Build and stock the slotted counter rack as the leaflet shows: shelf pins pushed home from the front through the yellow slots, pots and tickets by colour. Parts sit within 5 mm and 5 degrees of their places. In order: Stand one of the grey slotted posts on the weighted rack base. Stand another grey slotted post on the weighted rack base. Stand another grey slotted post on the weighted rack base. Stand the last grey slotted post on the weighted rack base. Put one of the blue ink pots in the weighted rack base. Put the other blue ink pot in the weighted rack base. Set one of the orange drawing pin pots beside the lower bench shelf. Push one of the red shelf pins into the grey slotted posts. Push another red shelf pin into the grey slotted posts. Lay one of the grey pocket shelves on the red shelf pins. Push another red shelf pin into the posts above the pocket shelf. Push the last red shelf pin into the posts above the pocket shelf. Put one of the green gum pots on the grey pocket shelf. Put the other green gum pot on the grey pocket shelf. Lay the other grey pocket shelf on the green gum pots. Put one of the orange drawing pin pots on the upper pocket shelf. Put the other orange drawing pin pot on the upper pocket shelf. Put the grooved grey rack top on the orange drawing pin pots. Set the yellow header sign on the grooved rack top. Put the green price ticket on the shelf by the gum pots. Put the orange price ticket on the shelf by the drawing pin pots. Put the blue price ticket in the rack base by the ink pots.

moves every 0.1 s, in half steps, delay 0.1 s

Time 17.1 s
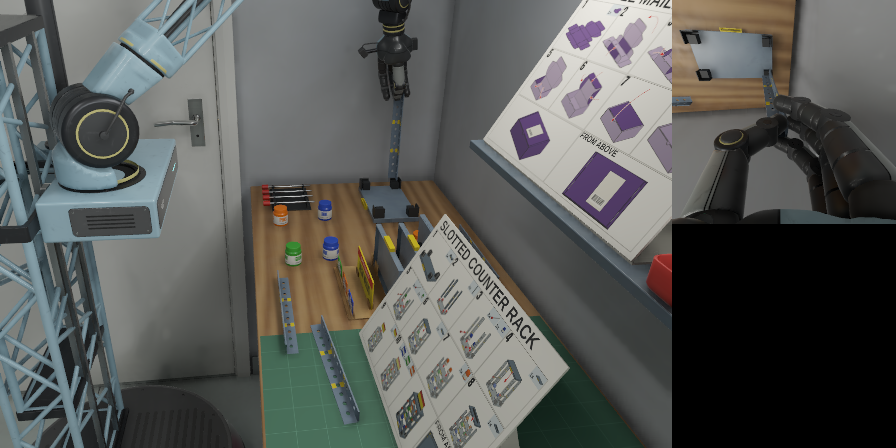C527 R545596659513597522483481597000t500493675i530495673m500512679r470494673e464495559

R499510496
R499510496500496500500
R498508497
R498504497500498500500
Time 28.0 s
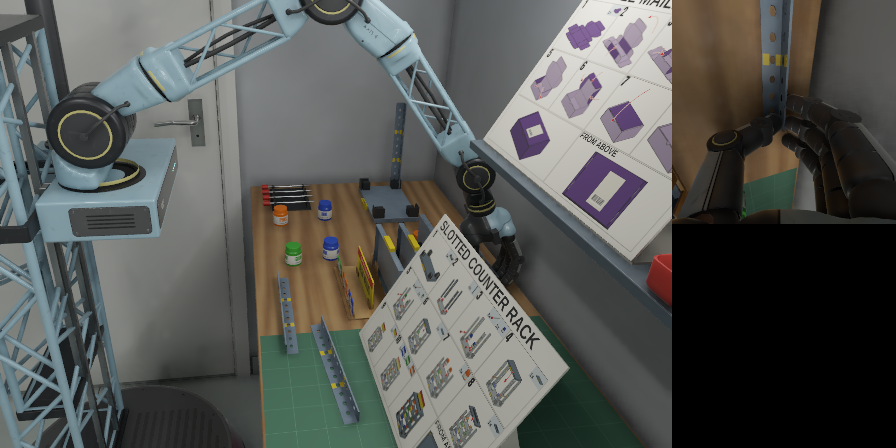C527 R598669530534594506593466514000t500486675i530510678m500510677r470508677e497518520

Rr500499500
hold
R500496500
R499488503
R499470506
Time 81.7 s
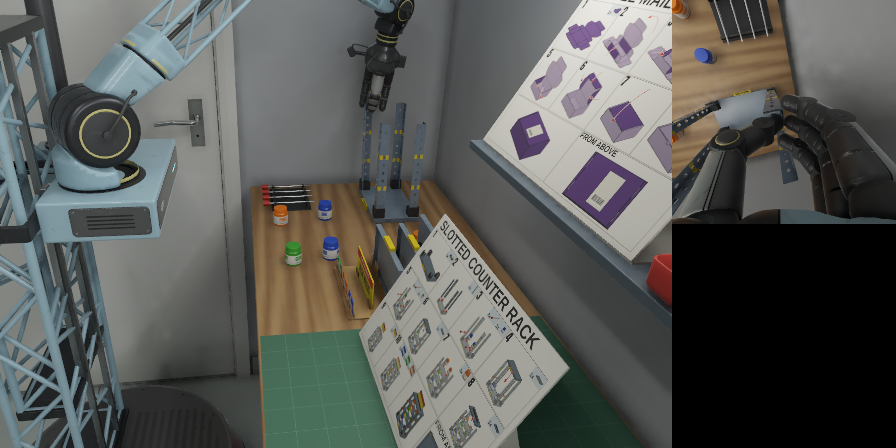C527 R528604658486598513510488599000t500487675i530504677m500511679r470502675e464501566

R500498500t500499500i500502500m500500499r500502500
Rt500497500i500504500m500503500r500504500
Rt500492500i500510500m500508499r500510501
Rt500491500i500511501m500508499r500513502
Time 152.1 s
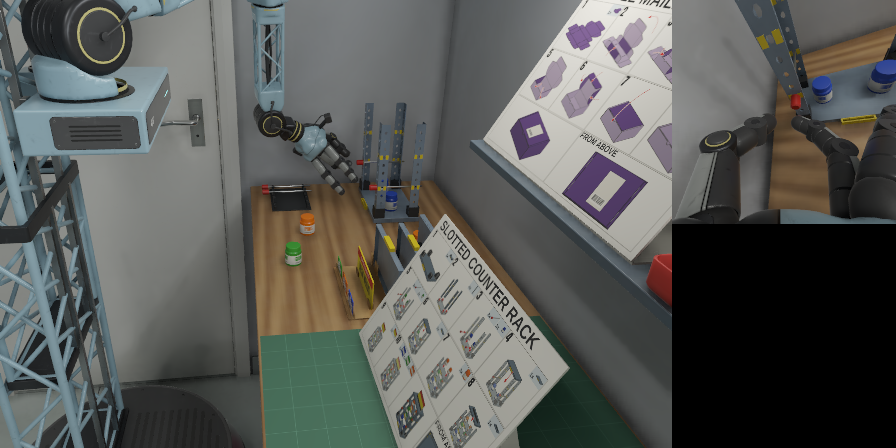C527 R508647655578552535515538409019t500478676i530623659m500520678r470624657e453498603

R499488409462478501500t500496500e497446478
R512486386453472503500e500438471
R521486374451468502500e504438466
R530484366448466502500e509438460
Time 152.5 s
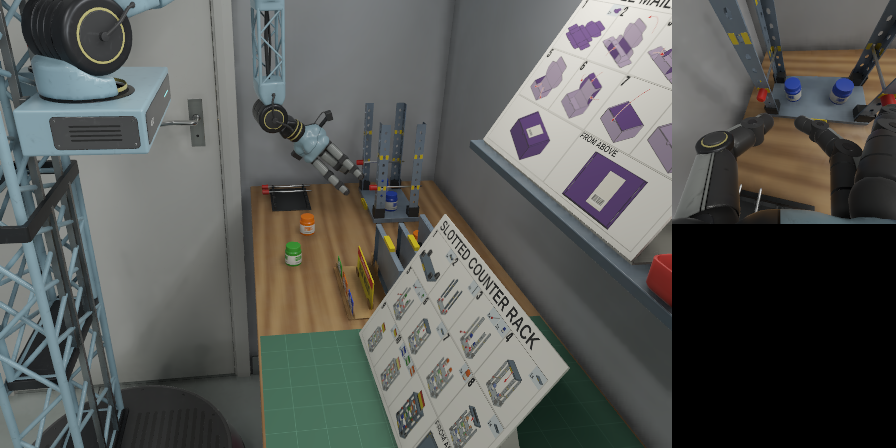C527 R508645635572561532531513406028t500474676i530623659m500525678r470624657e453489600

R531484361447464504500e510440457
R531484363450464505500
R530484366455466504500
R530486366457466505500
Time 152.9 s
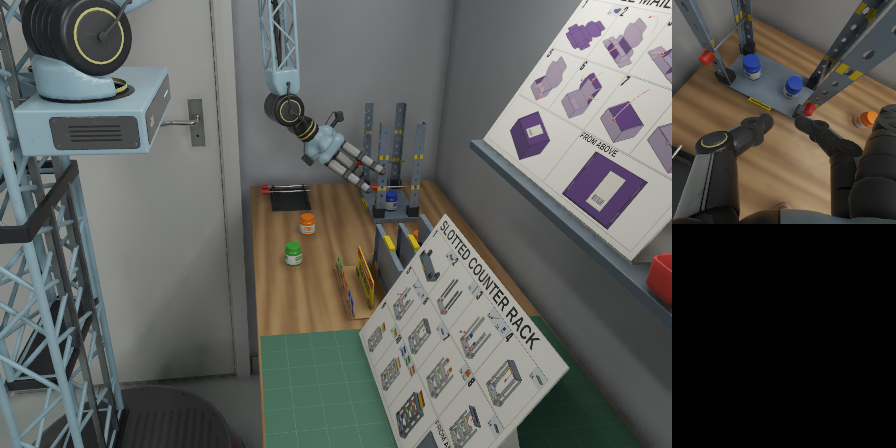C527 R515642605562574525557479421028t500473676i530623658m500525678r470624657e457475589

R531484363457464505500e525464452
R531484363460464505500e527468450
R528484367463466506500e529472447
R529486364466466506500e536474439
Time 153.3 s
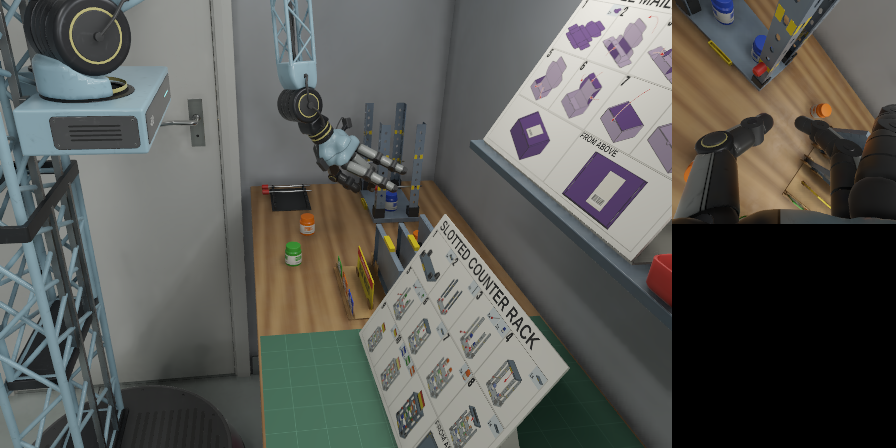C527 R520639580556581520573463443029t500473676i530623658m500525678r470624657e461470581

R529486362466464506500
R529486364467462505500
R528488367469464504500
R528486367472462505500e537488434
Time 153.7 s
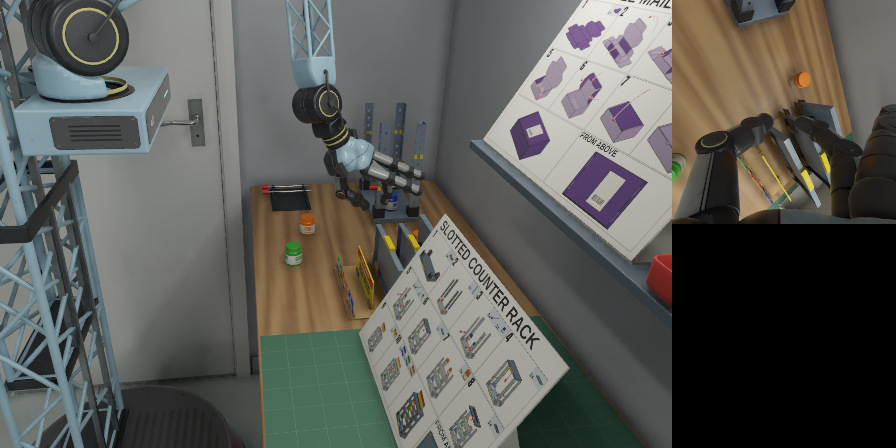C527 R527636549548587513587455478029t500473676i530623658m500525678r470624657e471465565

R529484364472462505500
R525486377473464504500
R521490396479470502500
R516492427485480503500
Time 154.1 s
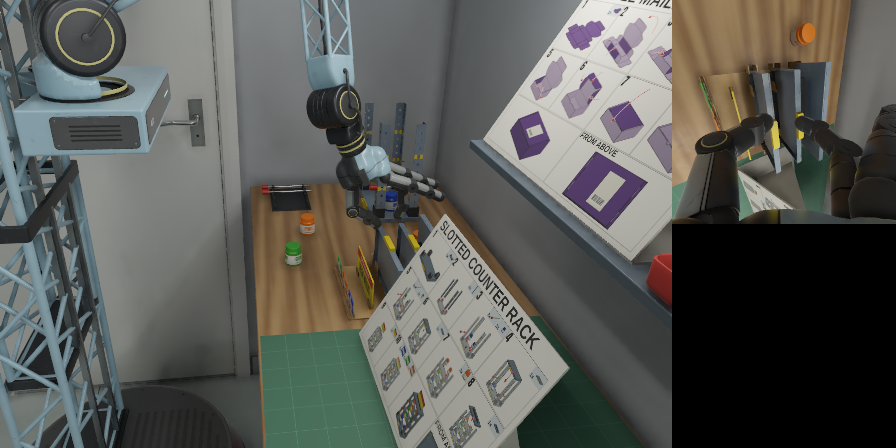C527 R532634527543590509590456506029t500473676i530623658m500525678r470624657e476463555

R511494452489488502500
R506496477496494501500
R502500492497498499500
hold
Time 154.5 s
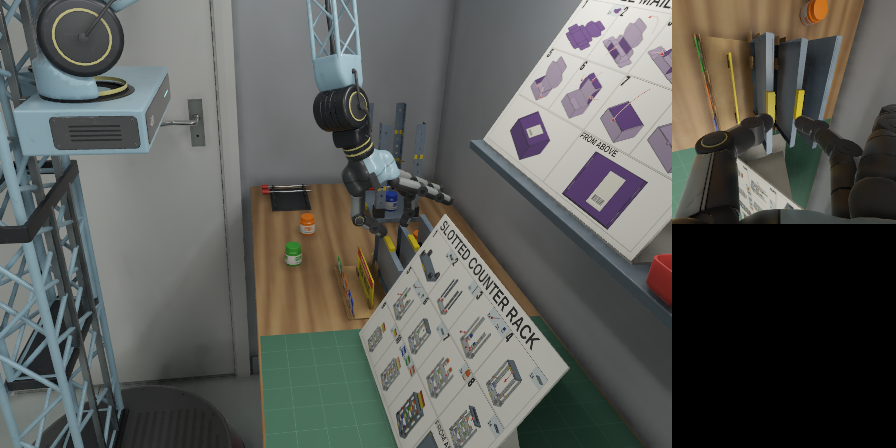C527 R534633518542590508589457516029t500473676i530623658m500525678r470624657e479463548

hold
R498506501
R496514501
R497528502501500502500e514528517
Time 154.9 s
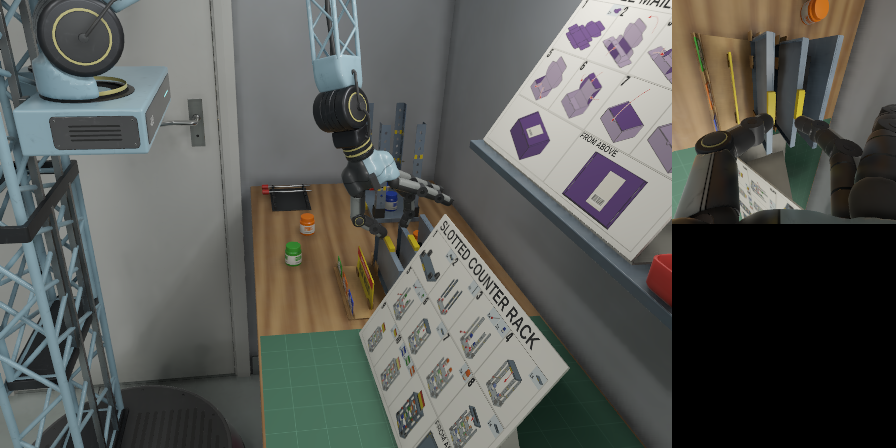C527 R533634518542590507589457516029t500473676i530623658m500525678r470624657e480464549

R496538505e521540520
R498548504
R497552502t500501500i500502498m500499500
R498554501t500505500m500496500
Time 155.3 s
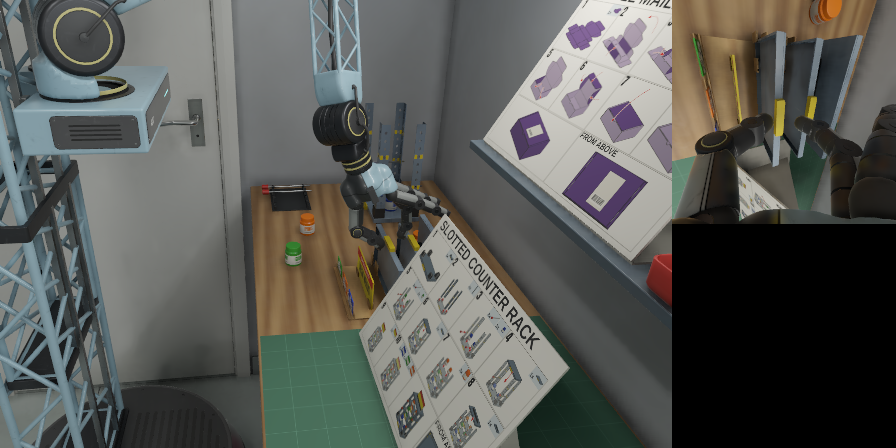C527 R533643519541591508589458516028t500473676i530623658m500525678r470624657e485473553

R501548502
R504538499t500504500i500502498m500496500
R504524499t500504500m500496500
R503514501t500501500m500499500
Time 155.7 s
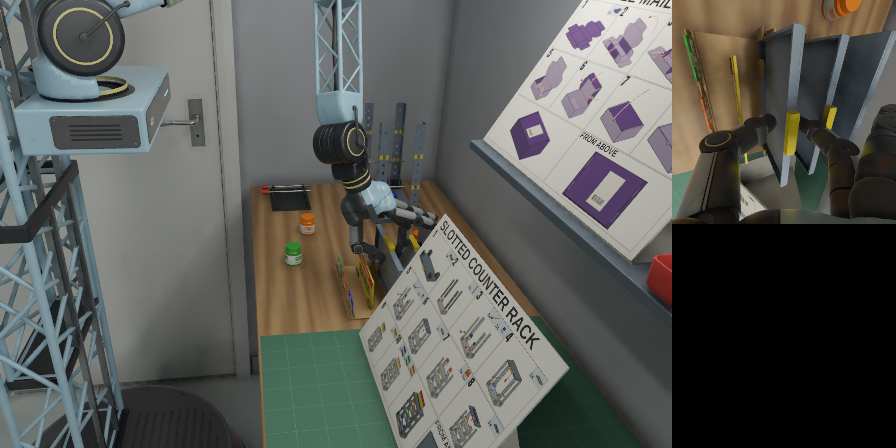C527 R533652519541591508589458516019t500478676i530622660m500520678r470624657e489482555

R503506501t500505498i500501499m500492497r500498502
R500504500t500501500i500503497m500499500r500501500
Rt500501500i500503497m500498500
Rt500506498i500500499m500492497r500497503
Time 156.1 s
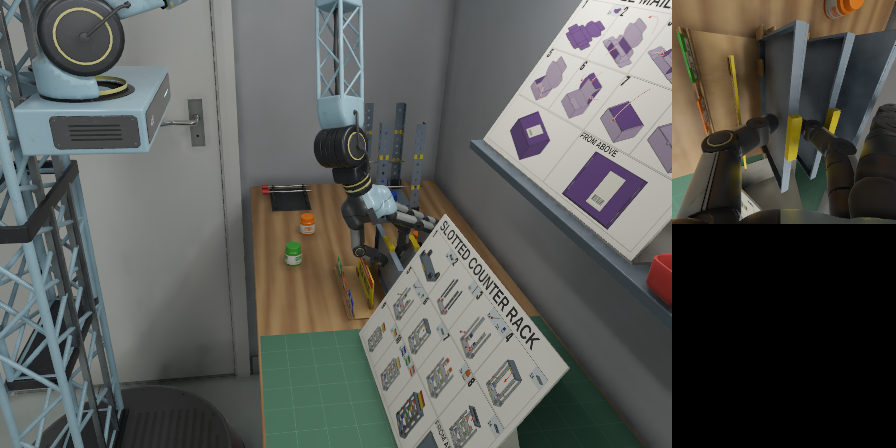C527 R533653519541591508589458516013t500481675i530621660m500517677r470625657e489483556

Rt500501501i500504497m500500501r500499500
Rt500503501m500499502r500501499
Rm500505502r500503497
Rt500504501
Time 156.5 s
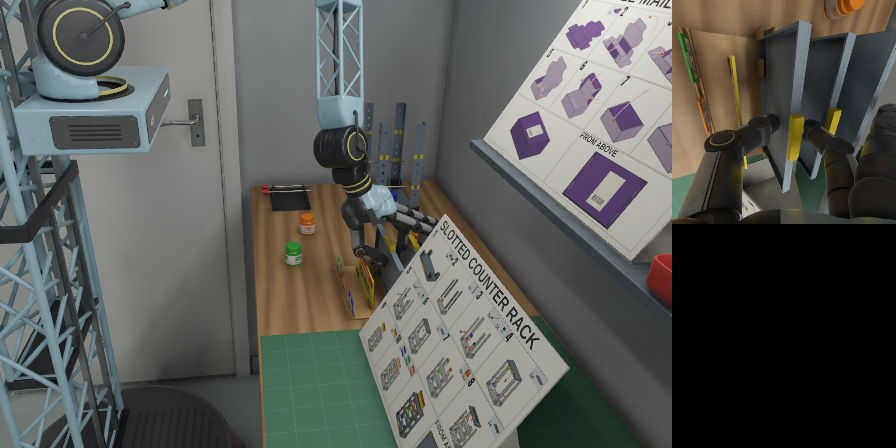C527 R533653519541591508589458516008t500483676i530622660m500515678r470621660e489483556

Rt500505500m500503500
Rt500505500
Rm500499500
Rt500508496i500499500m500487495r500502498
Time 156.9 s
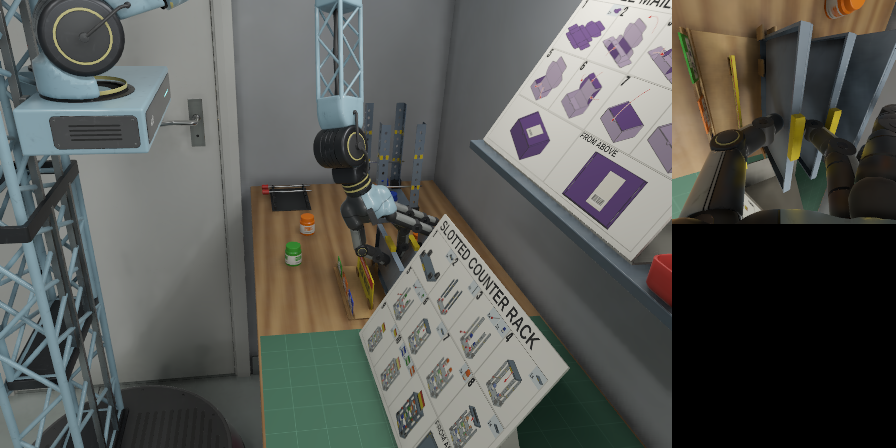C527 R533653519541591508589458516007t500488676i530623659m500518678r470621660e489483556

Rt500516492i500496503m500474488r500498501
Ri500494505m500476489r500496503
Rt500515492i500496503m500477489r500496503
Rt500516492i500498502m500477489r500498502
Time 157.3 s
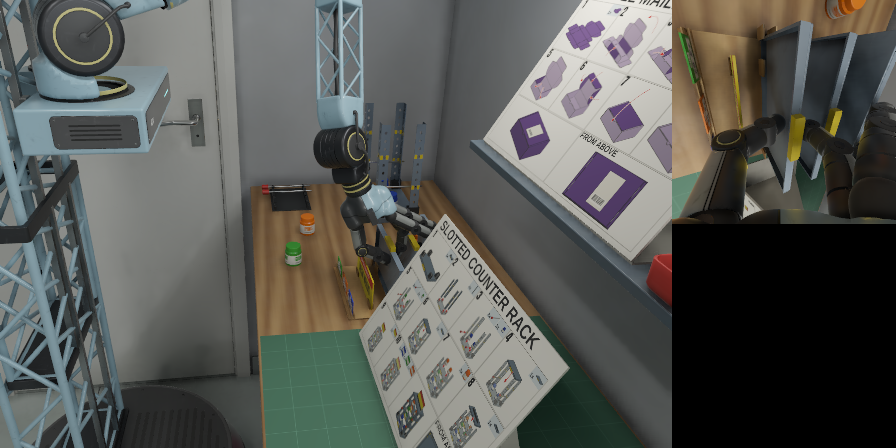C527 R533653519541591507589458516000t500490675i530615666m500512676r470614666e489483556

Rt500517492i500498501m500476489r500499501
Rt500517491i500498501m500475487r500499501
Rt500518491i500497502m500474487r500497502
Rt500519490i500493505m500473486
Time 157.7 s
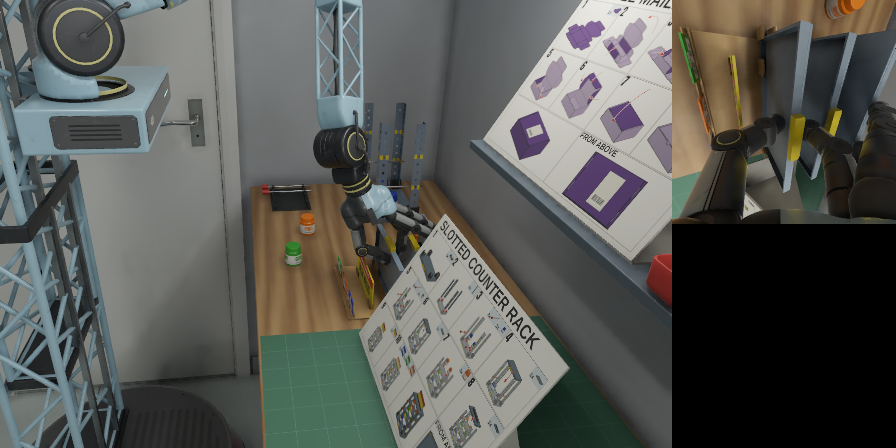C527 R533653519541591508589458516000t500490675i530613667m500512676r470613667e489483556

R502498499
R502496499t500520489i500494504m500471484r500496503
R500490500t500521489i500496502r500495503
R500482500499500503500e491478494
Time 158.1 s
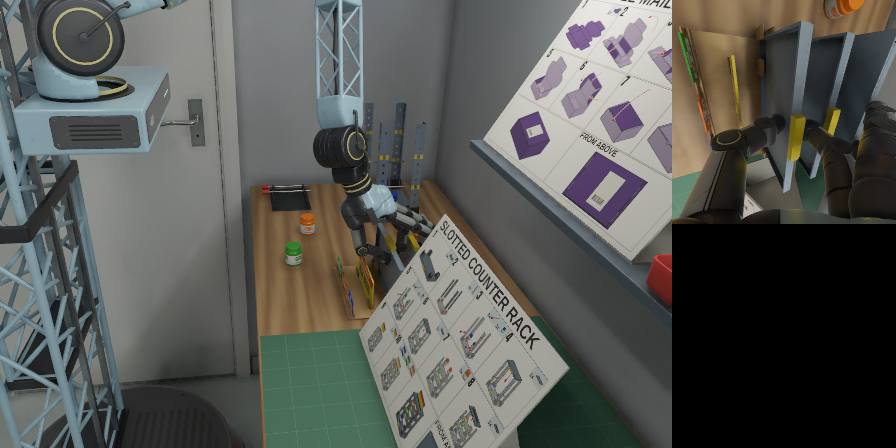C527 R533652519542591508589458516000t500490675i530609669m500512676r470610669e489482555

R501470502499500506500i500495503e487462480
R504456502499500513500i500493504r500495503e484434448
R503446501497500521500
R504444502499502520500i500495503r500495503e483416403
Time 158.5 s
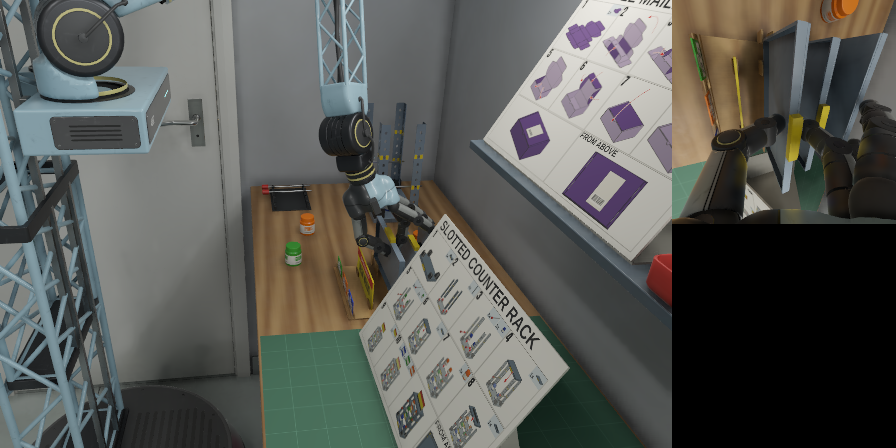C527 R533646519536593507592464517000t500491675i530603673m500511676r470605672e487475551

R506452506502502513500i500496502e486436418
R505462514504502509500e489454430
R503466515504502509500e489460427
R501468512504502509500e492462416
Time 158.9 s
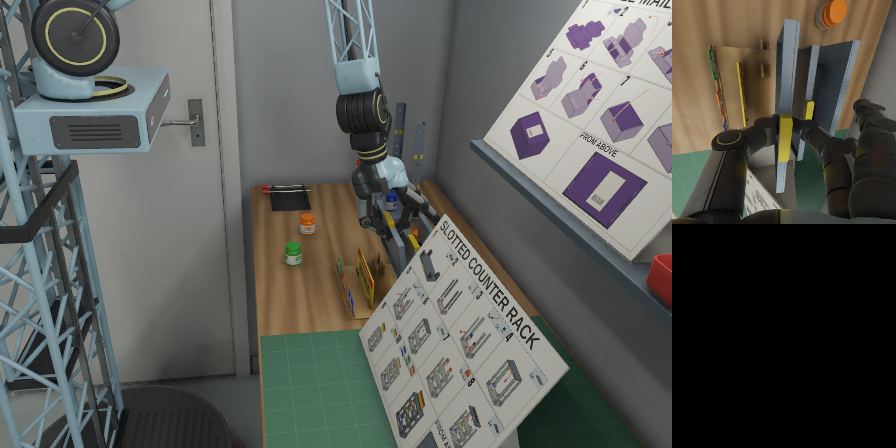C527 R534637522526596507595473515000t500491675i530598675m500510675r470601674e483460532

R502462518509504506500i500498500m500473486r500499500e488462414
R506444537519508499500e474456440
R503432558526512492500i500497501r500499500e459454479
R500434568527512486500r500497501e457460522
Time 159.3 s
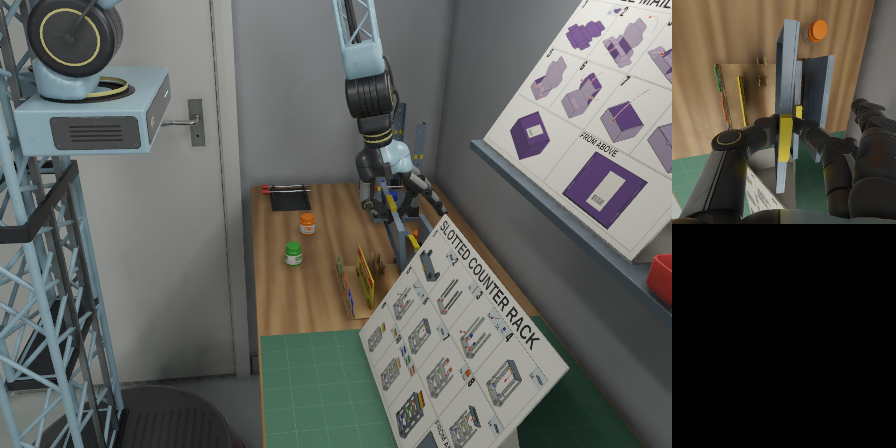C527 R535626529527595516596472507000t500491675i530596676m500510675r470600674e478451522

R498444564525512483500
R503448561521510481500r500496502
R503446561516510477500
R501444562514510474500
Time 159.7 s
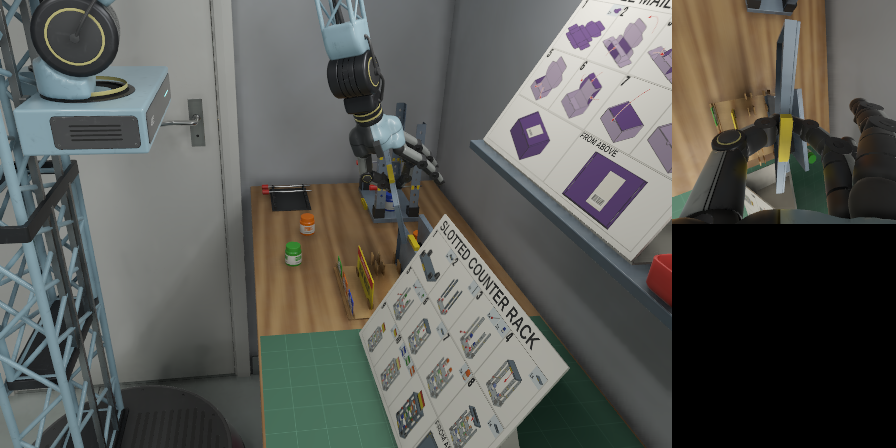C527 R535615542540587527591460495000t500491675i530594676m500510675r470596676e469445532

R500444565511510473500
R502444564507508471500e446484566
R502446564503508469500e449484556
R501448562500508468500e452486547
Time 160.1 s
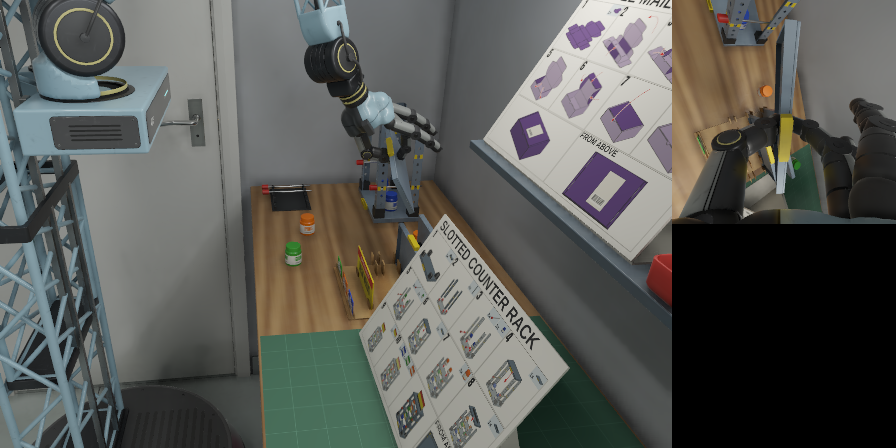C527 R536605553556578529583446487000t500491675i530594676m500510675r470595676e461442542

R501448562496508469500e453488544
R500450560493508468500e455492545
R501450562493508468500e460496541
R502454564490508468500e465502545
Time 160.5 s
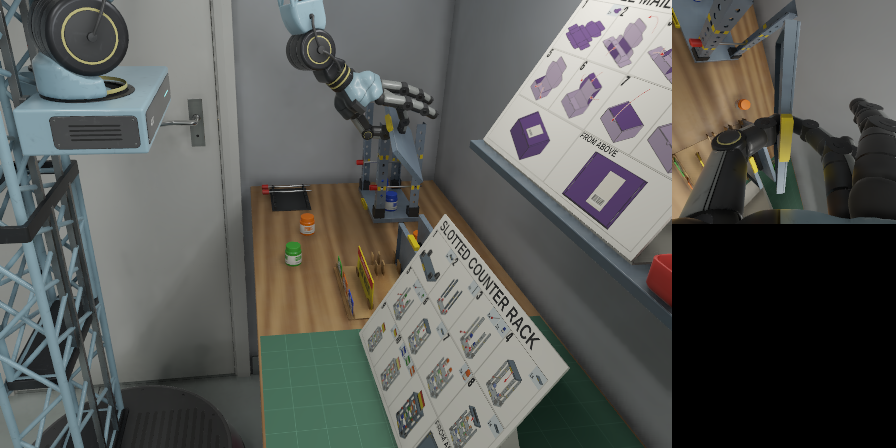C527 R537594566573565524568429485000t500491675i530594676m500510675r470595676e451439551

R500458565488508467500e469508547
R499460566485510467500e477514547
R498466576483510468500e486522548
R498474590482510466500e490536567
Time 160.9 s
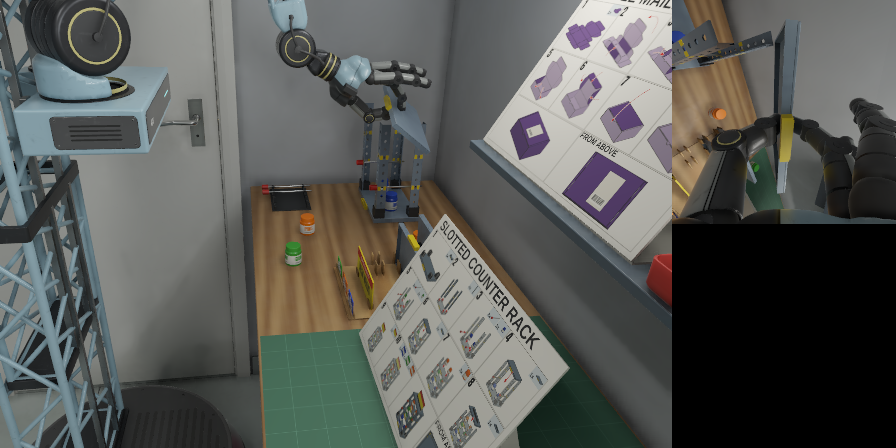C527 R537584581588547512548413489000t500491675i530594676m500510675r470595676e444441561

R495486610484506470500e485548585
R492498627490502475500e478554589
R489504633498496482500
R489508633502490489500
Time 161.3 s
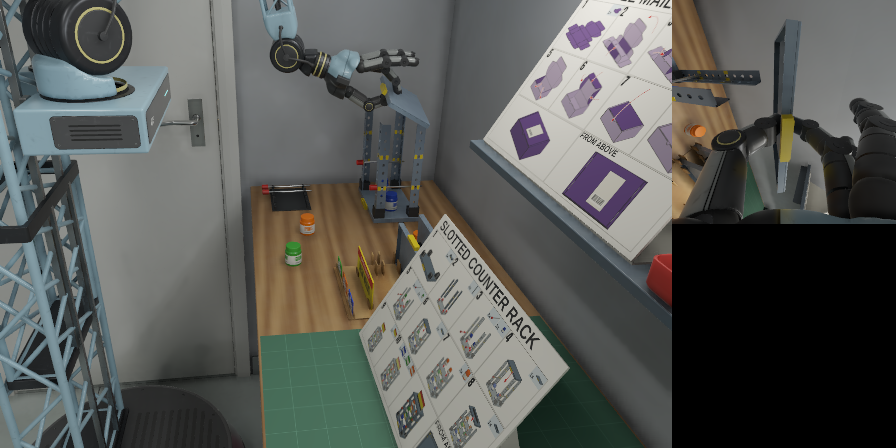C527 R536583601594533507533406495000t500491675i530594676m500510675r470595676e442448574

R491506622504486492500
R492504607506488494500
R493502582507490496500
R497502555505492497500
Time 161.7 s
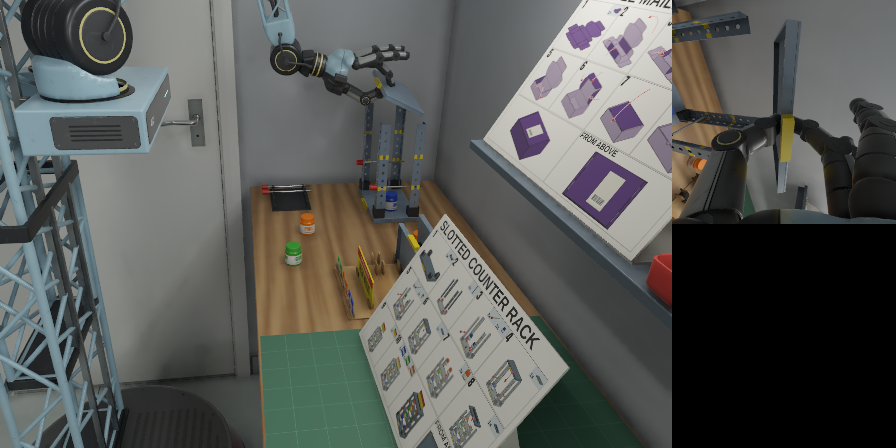C527 R534584627595528515529404494000t500491675i530594676m500510675r470595676e439457585

R497500531503494498500
R499500513
hold
hold
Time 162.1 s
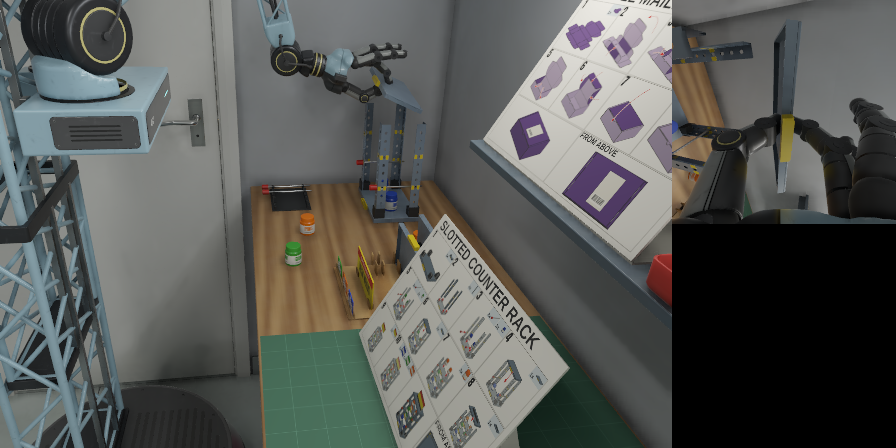C527 R534584631595527518528404494000t500491675i530594676m500510675r470595676e439458587

hold
hold
R500502500
R503506501500498500500
R506512501
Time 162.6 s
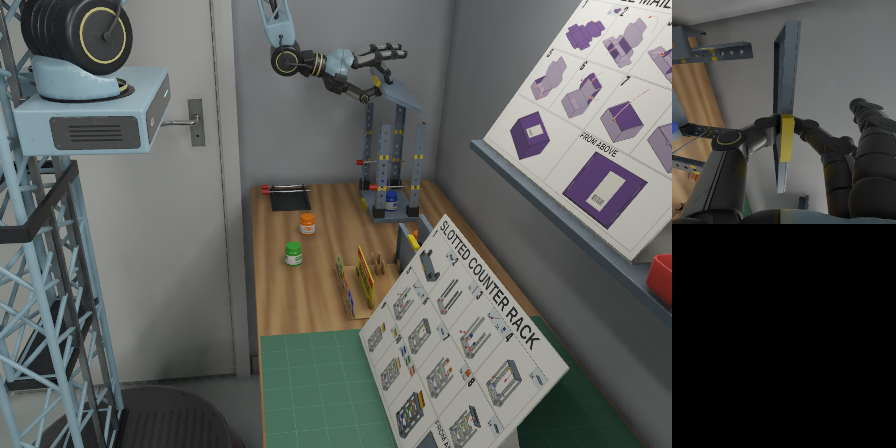C527 R534585631595527518528404494000t500491675i530594676m500510675r470595676e439458587

R506516501501498502500
R504520499
R503522498501498502500t500522488m500474487
R502524496
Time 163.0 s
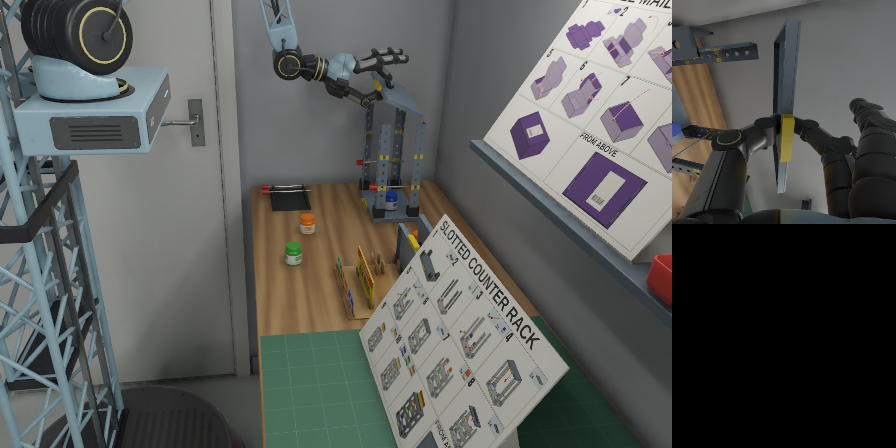C527 R535588631594528519529405494000t500491675i530594676m500510675r470595676e441460588

R501524494
R502522492
R502522492
R501524497
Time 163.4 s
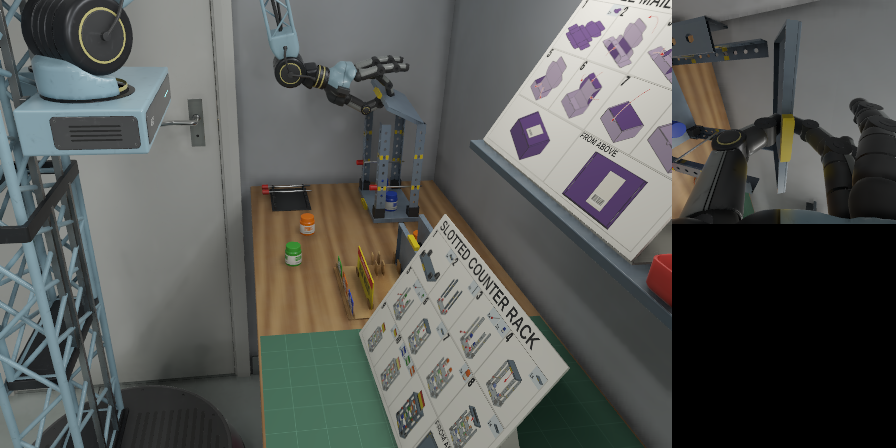C527 R535593630594528520530405494000t500491675i530594676m500511676r470595676e443464589

R499524503
R497518509
R498516511
R497518509
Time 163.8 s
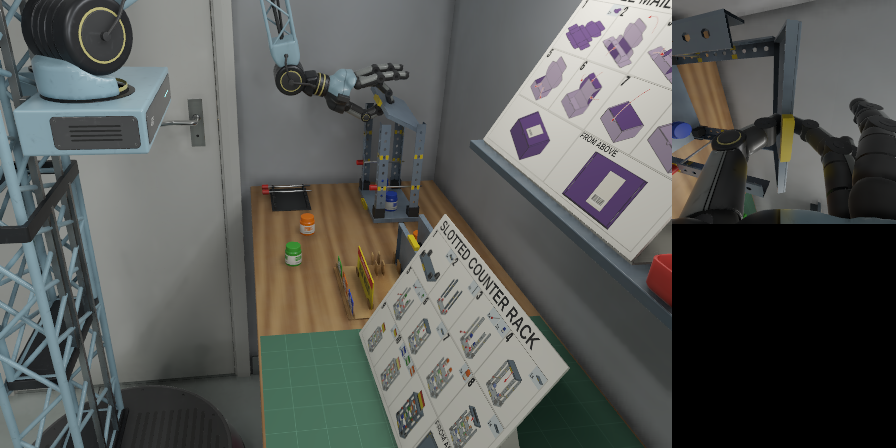C527 R535598631594528520530405494000t500491675i530594676m500511676r470595676e445469592

R499522506
R501522497
R502522492
R502522492500500500500
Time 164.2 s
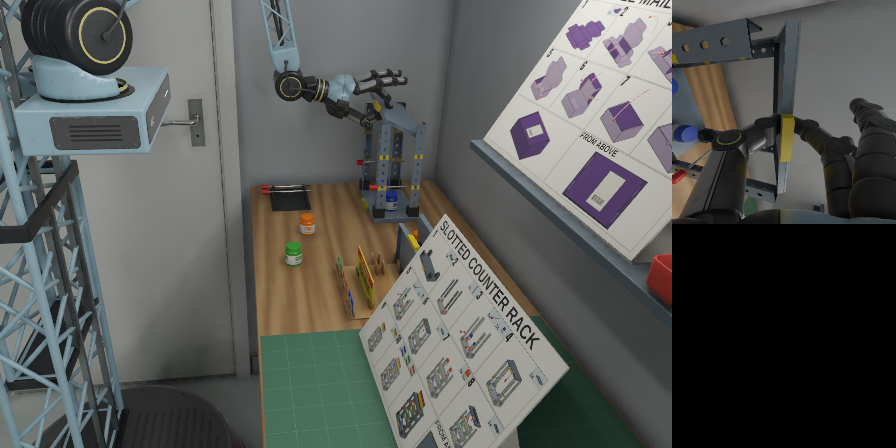C527 R535603632594528520530405494000t500491675i530594676m500511676r470595676e446473594

R501522494
R499524498496500498500
R497526499495500496500
R497526502492500491500
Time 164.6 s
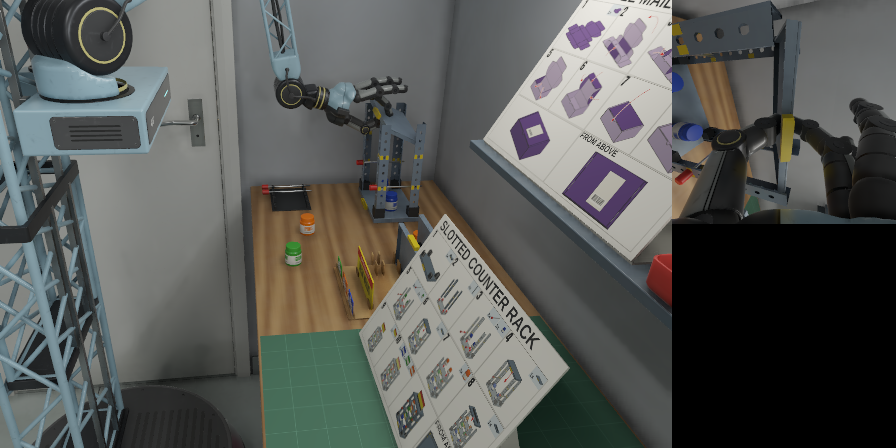C527 R535608631594528519529405495000t500491675i530594676m500511676r470595676e448477597

R497524502488500489500
R495520503488500489500
R495512503492500491500
R497506499
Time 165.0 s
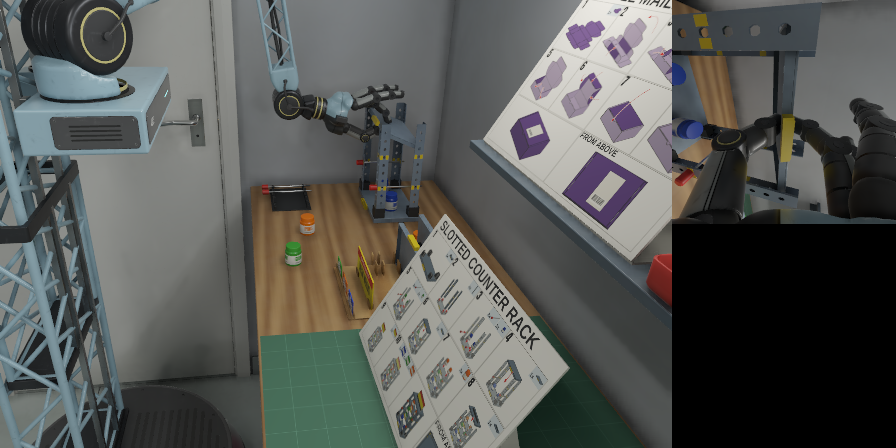C527 R535612632596524518524403502000t500491675i530594676m500511676r470595676e446483601

hold
hold
hold
R499506498501500497500e493514512
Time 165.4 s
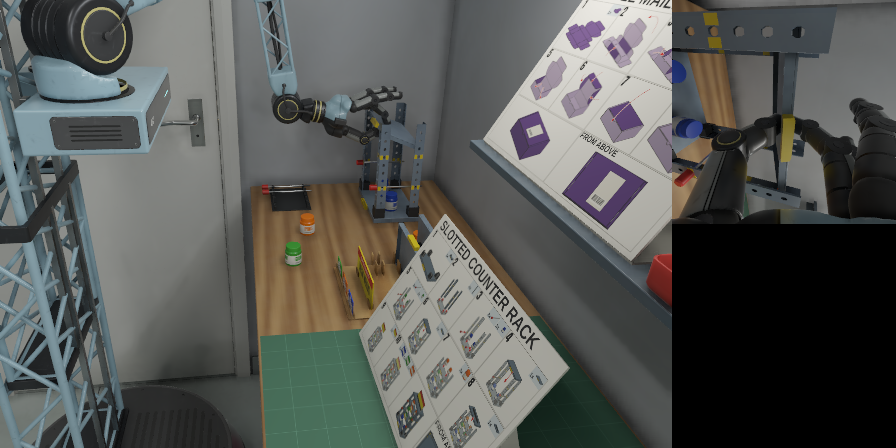C527 R534613632596522517522402503000t500491675i530594676m500511676r470595676e446485602

R499518498501500494500
R497538499502500492500
R497552499502500489500
R498564497501500487500
